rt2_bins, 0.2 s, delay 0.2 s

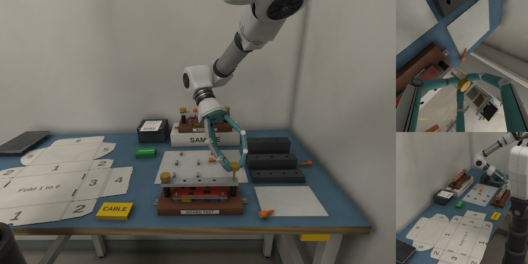R 286 -466 111, -64 -38 -67, -58 -33 75, 20, tips 0 -12 197, 17 6 199, -18 6 199. Base. Camera -218 -435 435, 91 11 -41, 10 -99 -4

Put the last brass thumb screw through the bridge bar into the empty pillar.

0 128 128 127 131 122 128 247 128 128 128 128 128 128 128 128 128 128 128 128
